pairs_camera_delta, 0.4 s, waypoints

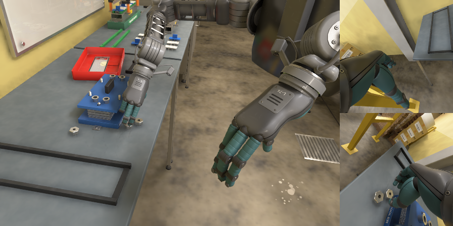R -130 12 842, -37 74 56, -13 55 -82, 38, tips 15 20 125, 23 73 125, 6 73 125, -10 40 66. L 129 76 443, -5 83 56, 85 -26 46, 96, tips 15 12 123, 21 -106 124, 4 -106 125, -12 -107 122. Base. Camera 533, 5 -83 -56

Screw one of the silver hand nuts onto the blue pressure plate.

R: position x=-7 y=+22 z=+15 rotation rx=-0.1 ry=+0.0 rz=+0.1 grip=+1 thumb thumb_x=+0 thumb_y=+1 thumb_z=-1 index index_x=+0 index_y=+1 index_z=+0 middle middle_x=+0 middle_y=+1 middle_z=+0 ring ring_x=+0 ring_y=+0 ring_z=+0 | L: position x=+0 y=+0 z=+0
